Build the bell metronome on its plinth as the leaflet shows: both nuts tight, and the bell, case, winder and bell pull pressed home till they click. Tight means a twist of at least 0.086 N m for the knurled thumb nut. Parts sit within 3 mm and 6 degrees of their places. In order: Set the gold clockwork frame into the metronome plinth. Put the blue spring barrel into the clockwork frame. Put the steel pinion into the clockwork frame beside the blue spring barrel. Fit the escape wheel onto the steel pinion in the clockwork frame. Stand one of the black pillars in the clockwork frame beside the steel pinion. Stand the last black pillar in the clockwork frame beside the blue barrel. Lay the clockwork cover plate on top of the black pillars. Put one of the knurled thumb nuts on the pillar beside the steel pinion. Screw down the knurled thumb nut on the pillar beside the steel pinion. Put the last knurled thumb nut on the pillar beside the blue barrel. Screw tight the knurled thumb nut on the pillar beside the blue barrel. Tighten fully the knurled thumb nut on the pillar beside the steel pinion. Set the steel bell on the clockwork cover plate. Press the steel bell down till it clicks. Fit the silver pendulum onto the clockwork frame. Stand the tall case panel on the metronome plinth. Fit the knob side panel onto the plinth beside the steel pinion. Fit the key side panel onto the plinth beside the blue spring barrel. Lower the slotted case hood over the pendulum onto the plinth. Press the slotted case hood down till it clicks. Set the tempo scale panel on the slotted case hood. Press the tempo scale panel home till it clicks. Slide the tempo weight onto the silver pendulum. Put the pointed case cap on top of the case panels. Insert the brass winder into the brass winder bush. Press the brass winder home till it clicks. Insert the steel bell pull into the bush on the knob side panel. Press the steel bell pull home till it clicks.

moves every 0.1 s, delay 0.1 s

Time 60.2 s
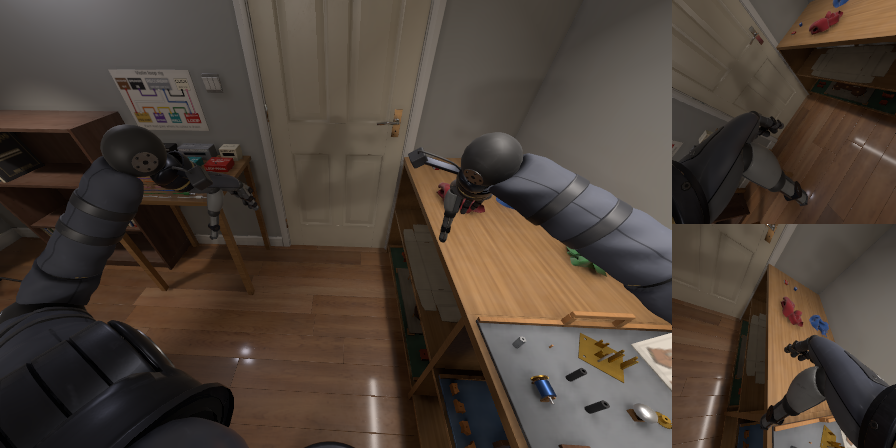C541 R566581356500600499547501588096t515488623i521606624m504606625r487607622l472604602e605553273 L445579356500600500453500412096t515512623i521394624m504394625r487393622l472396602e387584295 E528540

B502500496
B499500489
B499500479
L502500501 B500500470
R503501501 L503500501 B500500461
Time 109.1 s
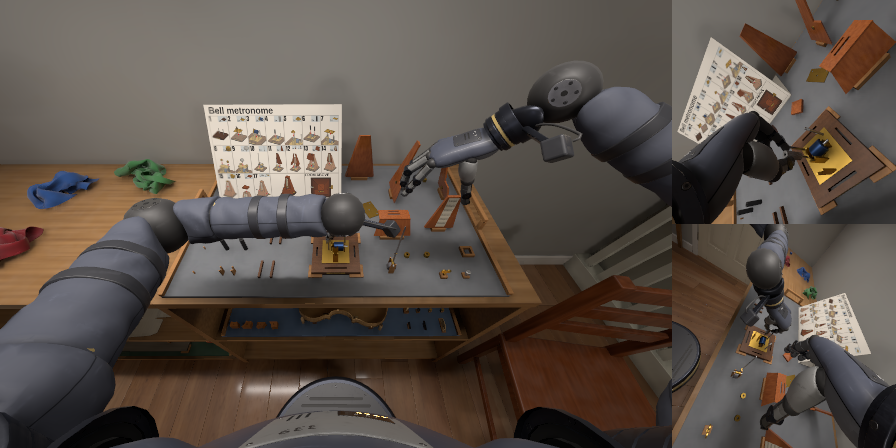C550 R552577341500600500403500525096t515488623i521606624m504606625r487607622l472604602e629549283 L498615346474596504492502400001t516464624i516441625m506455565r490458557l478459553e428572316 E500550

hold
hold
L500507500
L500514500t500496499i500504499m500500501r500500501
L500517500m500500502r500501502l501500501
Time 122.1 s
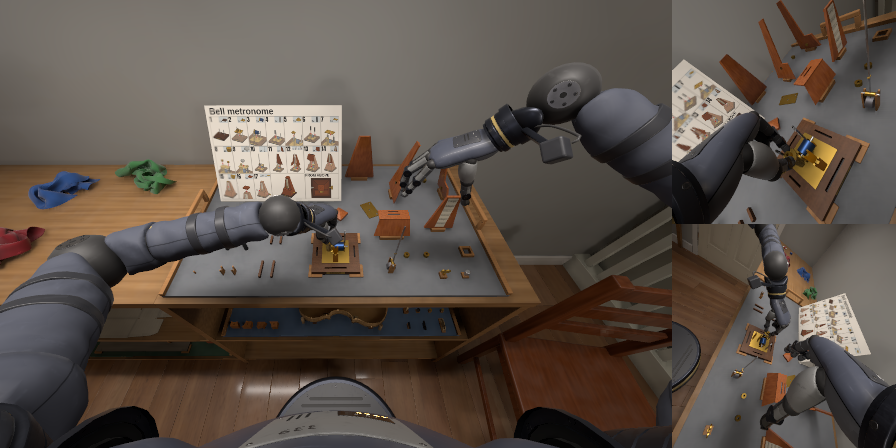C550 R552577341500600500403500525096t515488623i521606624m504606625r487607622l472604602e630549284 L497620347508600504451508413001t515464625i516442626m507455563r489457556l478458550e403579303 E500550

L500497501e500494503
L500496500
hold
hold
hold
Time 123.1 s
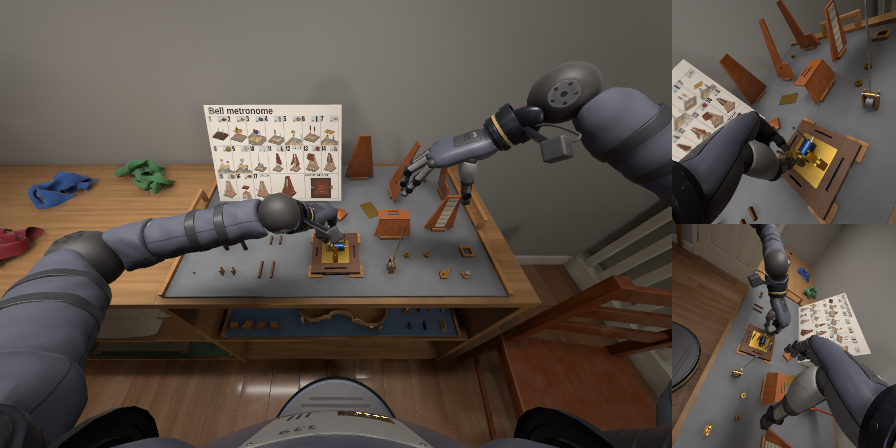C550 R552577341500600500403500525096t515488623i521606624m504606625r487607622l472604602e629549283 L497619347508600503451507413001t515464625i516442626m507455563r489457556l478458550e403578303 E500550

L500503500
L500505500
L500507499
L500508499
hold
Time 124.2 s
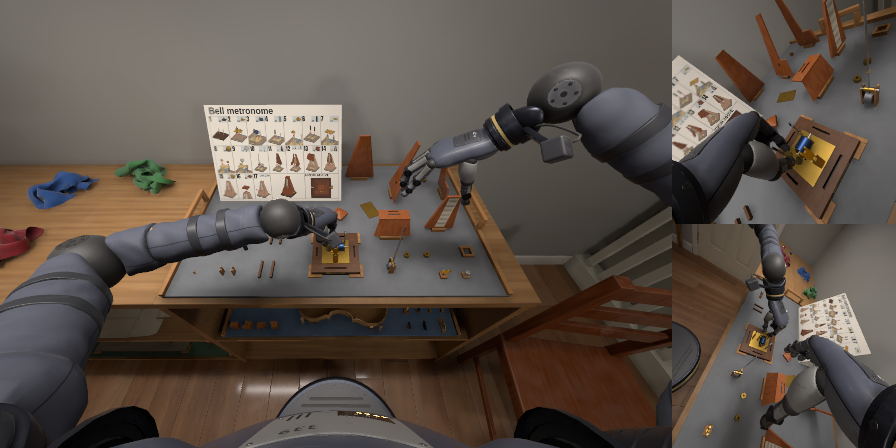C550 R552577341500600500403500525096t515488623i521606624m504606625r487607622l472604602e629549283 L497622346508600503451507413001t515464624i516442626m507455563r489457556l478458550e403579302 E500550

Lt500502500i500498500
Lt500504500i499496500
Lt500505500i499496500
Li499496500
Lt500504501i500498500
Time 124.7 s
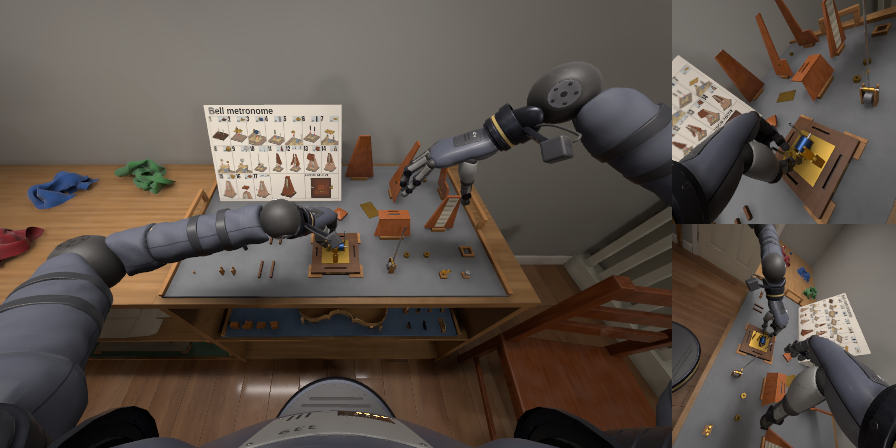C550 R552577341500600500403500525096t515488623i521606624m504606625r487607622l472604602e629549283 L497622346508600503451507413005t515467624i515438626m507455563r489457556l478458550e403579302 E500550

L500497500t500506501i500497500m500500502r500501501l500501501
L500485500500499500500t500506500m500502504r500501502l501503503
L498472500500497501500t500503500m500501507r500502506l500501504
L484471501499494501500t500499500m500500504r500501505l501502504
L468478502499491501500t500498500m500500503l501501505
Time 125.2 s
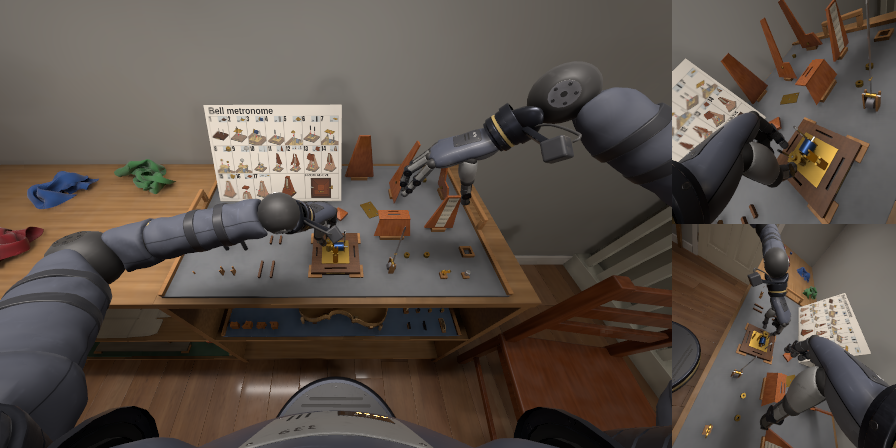C550 R552577341500600500403500525096t515488623i521606624m504606625r487607622l472604602e629549283 L497617346507600503453506412014t515474625i515434626m507457567r490459558l478460553e403577303 E500550

L454488502499490501500m499500502r501502503l501501504
L446495503499490502500r501501503l501500503e466486476
L443499503499490502500m500500502r500501503e465486471
L443500503499489501500m500500502l500500501e467487468
L443501503499489501500m500500502l500500501e470487467
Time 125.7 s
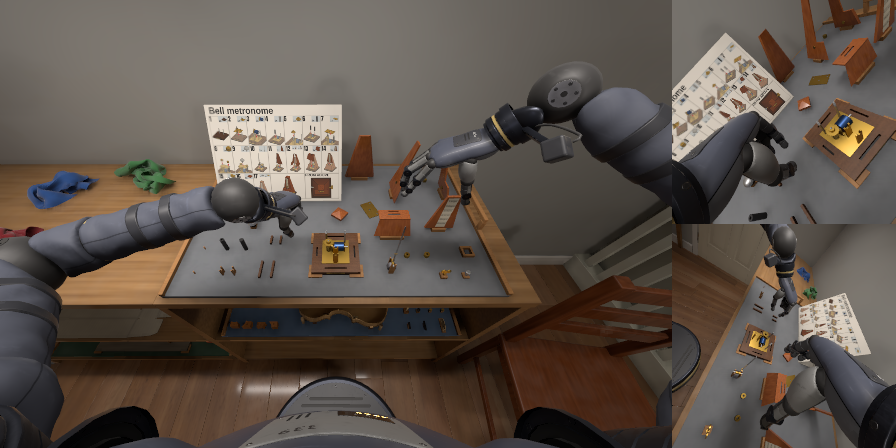C550 R552577341500600500403500525096t515488623i521606624m504606625r487607622l472604602e630549283 L473610348504600503469504405012t515472625i515434626m506457571r491461564l479461559e388570293 E500550

L443502503499490502500m500500502r500499501
L443504503498490502500m500500502r500499501
L443507504498490501500
L444512504499489501500m500499501
L447516503499490502500
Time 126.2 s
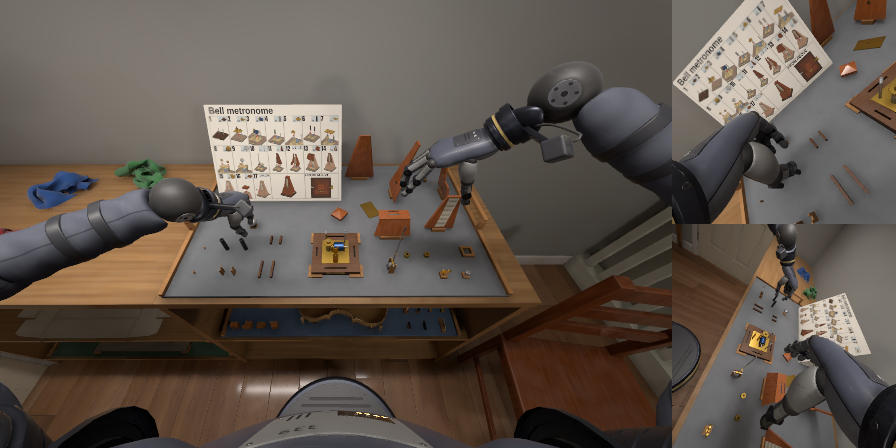C550 R552577341500600500403500525096t515488623i521606624m504606625r487607622l472604602e630549283 L439613349502600501490501401012t515472625i515434626m506457574r490460566l479461559e372563271 E500550

L457520502499492501500
L470522502499494501500
L485515501
hold
L500500500
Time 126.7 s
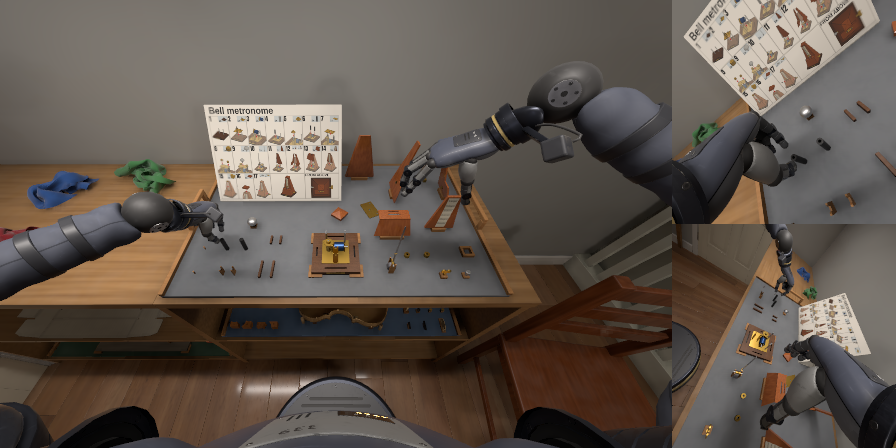C550 R552577341500600500403500525096t515488623i521606624m504606625r487607622l472604602e630549283 L422621350500600500501500400013t515472625i515434626m506456574r490460566l479461559e370562265 E500550

hold
L500501500
L500507500
L500514499
L501516499
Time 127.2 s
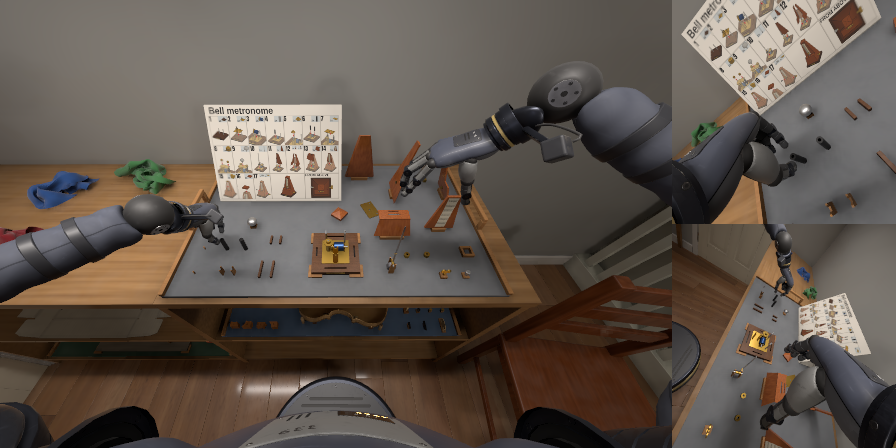C550 R552577341500600500403500525096t515488623i521606624m504606625r487607622l472604602e629549283 L422624350500600499501499400013t515472625i515434626m506456574r490460566l479461559e370562265 E500550

L501513500
L500508500
hold
hold
Lt500495500i500506500
Lt500494500
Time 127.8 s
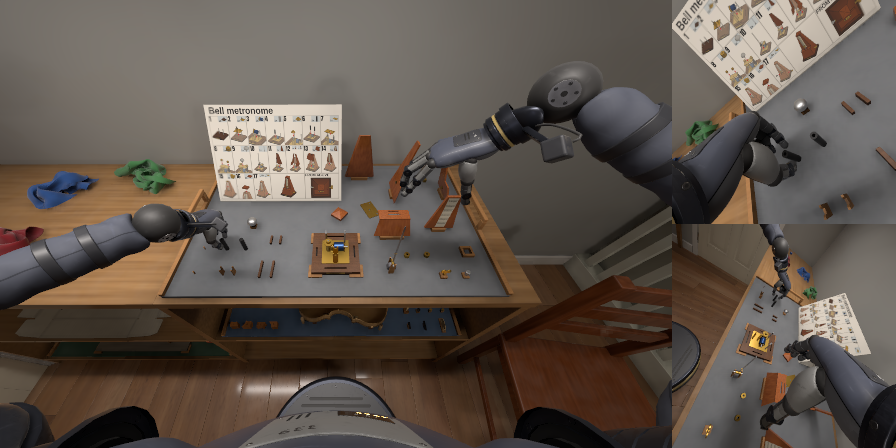C550 R552577341500600500403500525096t515488623i521606624m504606625r487607622l472604602e629549283 L422628350500600500500500400012t515472625i515434626m506456574r490460566l479461559e370564265 E500550

Lt500494500i501507500
Lt500494500i501507500
Lt500495500i501507500
Lt500498499i500503499
Lt501495498i501506497
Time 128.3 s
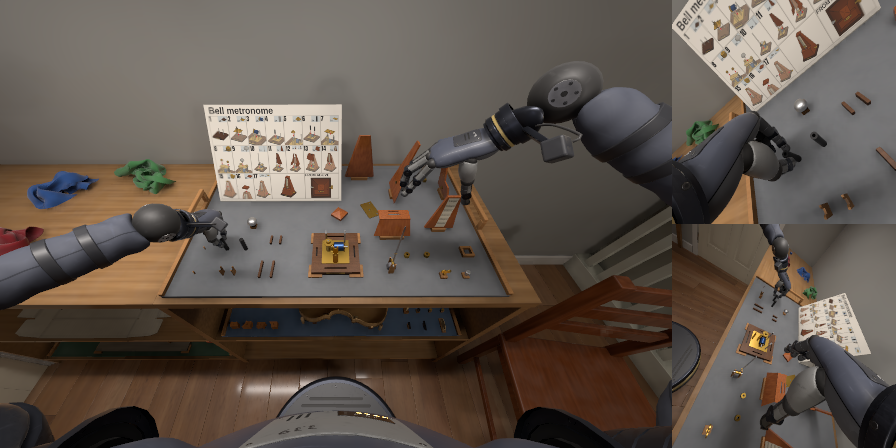C550 R552577341500600500403500525096t515488623i521606624m504606625r487607622l472604602e629549283 L422628350500600500500500400002t515466625i516442627m506456574r490460566l479461559e370564265 E500550

Lt501490496i502510496m500500497r500500497l500499498
L500499500t501487496i502512496l501500497
L500496500m500500497r500500497l501499497
L500492500m500500497r500500497l501499497
L500486500t501493498i501508497m500500497r500500497
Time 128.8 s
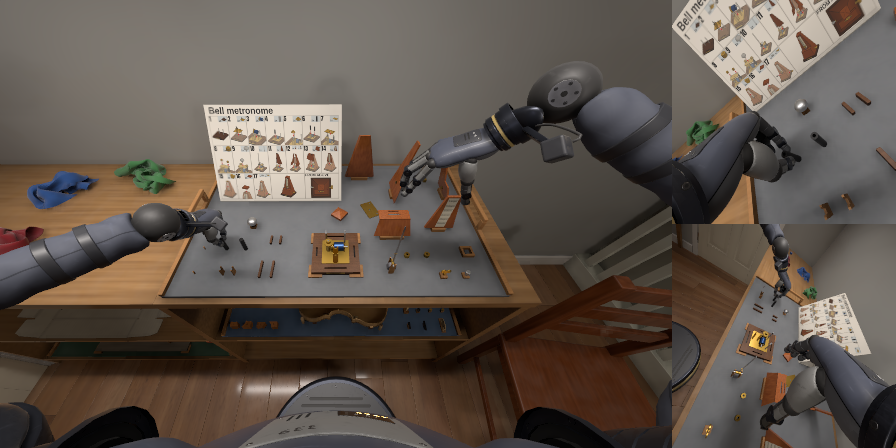C550 R552577341500600500403500525096t515488623i521606624m504606625r487607622l472604602e629549283 L422627350500600500501500400000t515464624i516443626m506456571r490460563l479460557e370564265 E500550

L500483500t501496499i501505498m500500497l500500498e498492499
L500488499m500500497r500499498l500500498e499493500
hold
hold
hold
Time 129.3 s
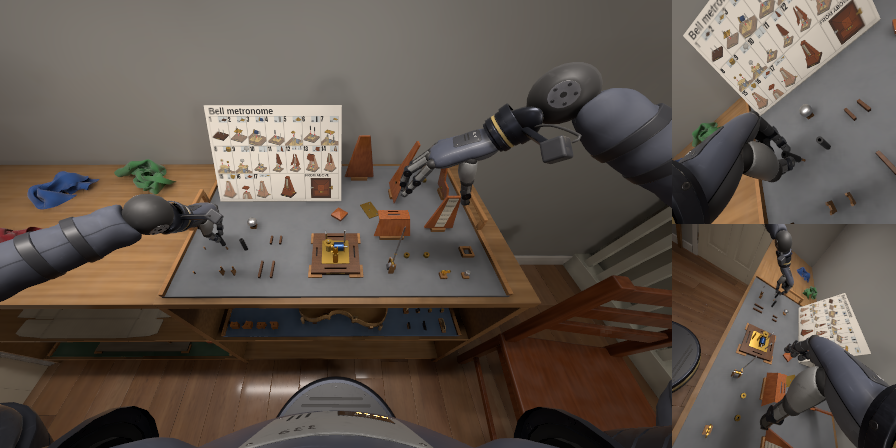C550 R552577341500600500403500525096t515488623i521606624m504606625r487607622l472604602e629549283 L422622350500600500501500400001t515465624i516443625m507456567r490459559l479460554e369562265 E500550

L507492501501503500500
L516481501501508500500t501494498
L526470501500513500500
L533463500500517500500
L536461501500519500500
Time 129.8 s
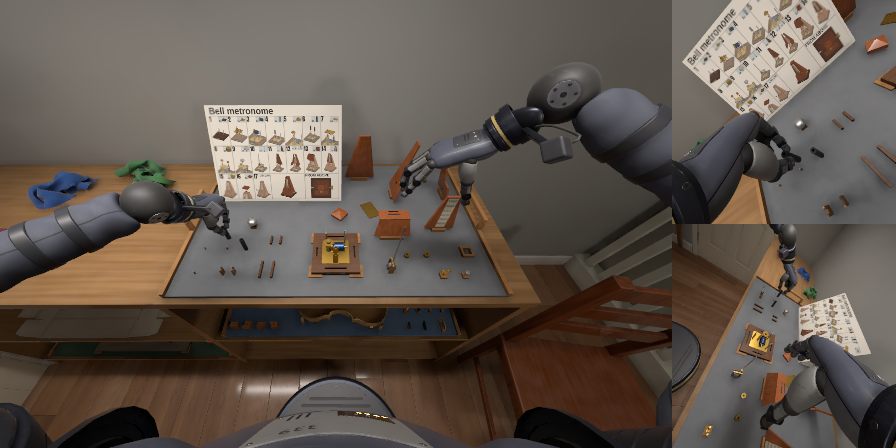C550 R552577341500600500403500525096t515488623i521606624m504606625r487607622l472604602e630549283 L430613350500600500487500401000t515465624i516443625m507456566r490459559l479460553e370561267 E500550

L538464501500519501500
L541471501500519501500
L544479501500519500500e515498529
L548488501500518500500e518500531
L551495501500518500500e522502533
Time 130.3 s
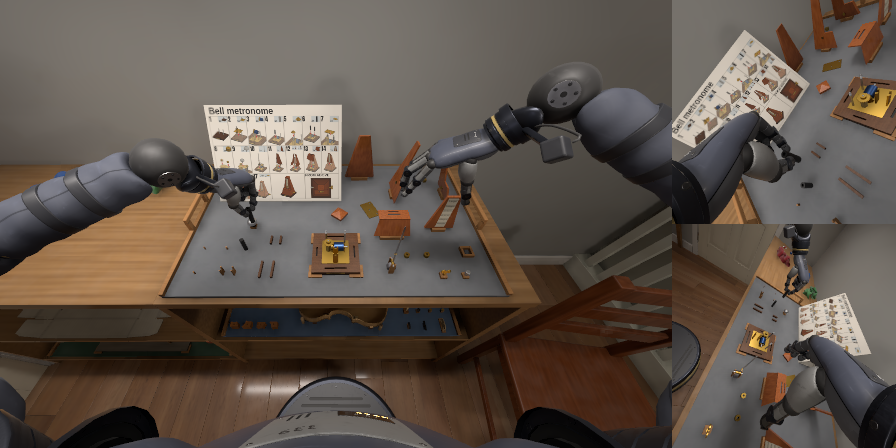C550 R552577341500600500403500525096t515488623i521606624m504606625r487607622l472604602e630549283 L455597351499600501450500413000t515465624i516443625m507456566r490459559l479460553e378559283 E500550

L552500501500519500500e527506534
L552504501500519500500e528508532
L553508501500519499500
L552512501501518499500
L550515501501518500500i500507498r500499499
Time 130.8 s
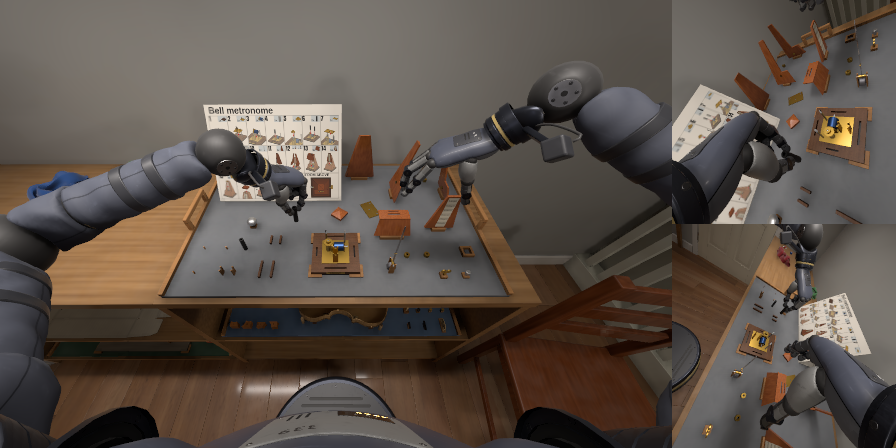C550 R552577341500600500403500525096t515488623i521606624m504606625r487607622l472604602e629549283 L480599352499600501425500433000t515465624i516443625m507456566r490459559l479460553e390562298 E500550

L544517500500517500500t502492498i501508498m500500499l500499499
L528517500500511499500t502494498i501507498
L511516500t501492498i501508497
L501509500t501494499i501507498m500499499r499499499
Li500505498m500500499
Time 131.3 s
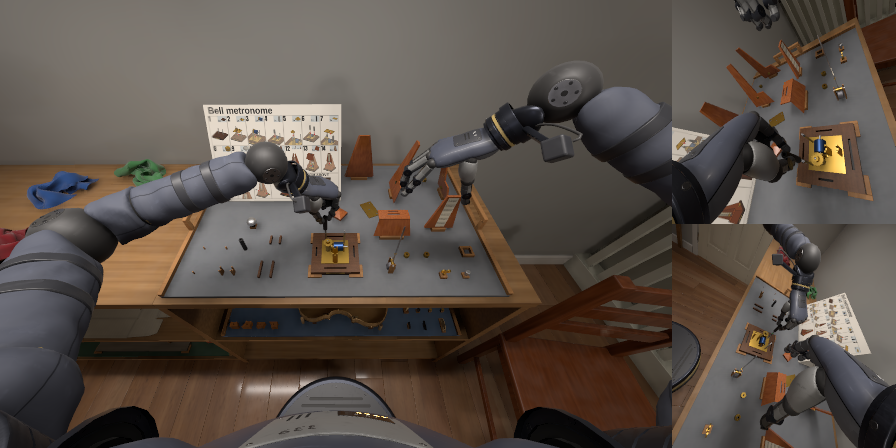C550 R552577341500600500403500525096t515488623i521606624m504606625r487607622l472604602e629548283 L496608352499600502414500449000t516465624i516444625m507456566r490458558l478459553e403568306 E500550

hold
Lm500500501r500501501
L500500500
L500502500
L500504500
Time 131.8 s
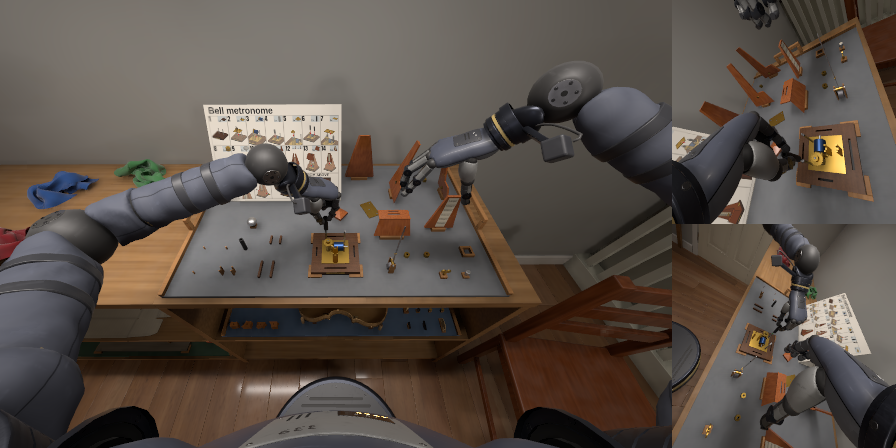C550 R552577341500600500403500525096t515488623i521606624m504606625r487607622l472604602e629549283 L496608352500600502414501449001t516465625i516443625m507455566r490458558l478459553e403569306 E500550

L500506500
L500506500
hold
Lt500494498i501507498l500500501
Lt499493498i501508498m500500499r500499499
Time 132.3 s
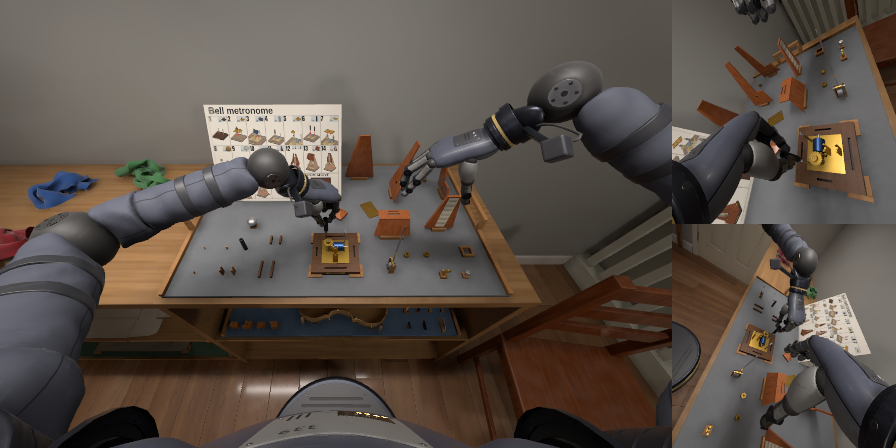C550 R552577341500600500403500525096t515488623i521606624m504606625r487607622l472604602e629549283 L496610352500600502414501449000t516464624i516443625m507455566r490458559l478459553e403570306 E500550

Lt500492497i502509497l500500499
Lt500490496i502511496m500500498r500499498
L500497499t501489496i502512496m500500498
L500492500t501493498i501507498r500499498l500499499
Lt500496499i500504499r500500499l501500500
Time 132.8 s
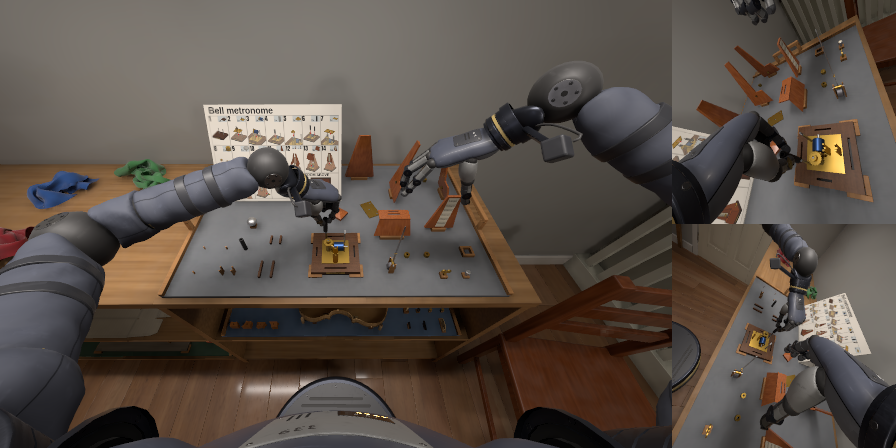C550 R552577341500600500403500525096t515488623i521606624m504606625r487607622l472604602e629549283 L496609352500600502414501449000t515464624i516444625m507455564r490457557l478459552e403570306 E500550

Lt501496499m500500501r500500501
Lm500500502r500501502l501501501
Li501505498
hold
hold
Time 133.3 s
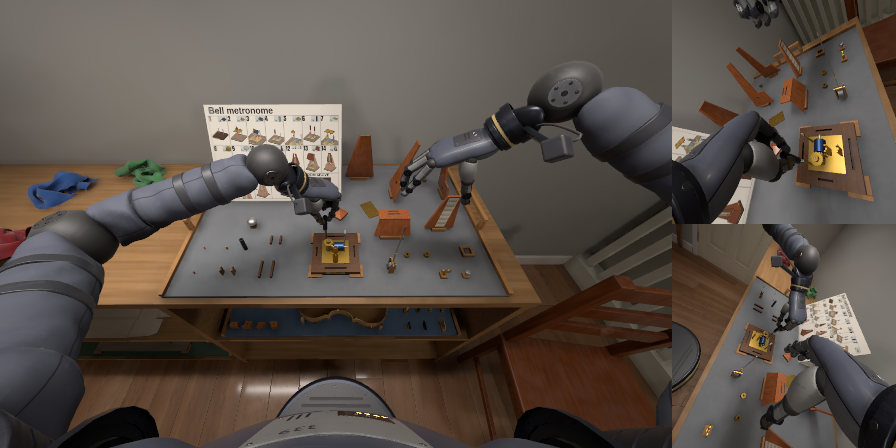C550 R552577341500600500403500525096t515488623i521606624m504606625r487607622l472604602e629548283 L496608352500600502414501449000t515464624i516444625m507455565r490458558l479459552e403569306 E500550

L500501499502500499500
L500502498504500497500
L500504498
L500505499
L500505500
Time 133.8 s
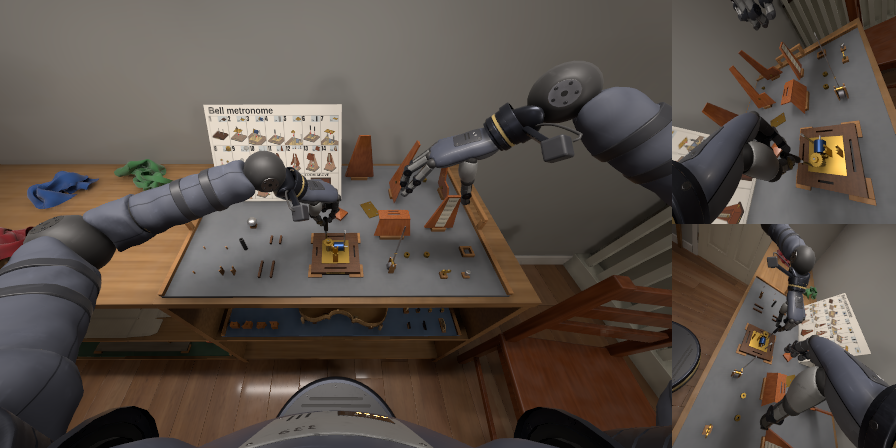C550 R552577341500600500403500525096t515488623i521606624m504606625r487607622l472604602e630549283 L496609352502600505414505449000t515464624i516444625m507455565r490458558l479459552e402571305 E500550

L500504500
L500502500
L500501500
hold
hold
L500507500e499500499
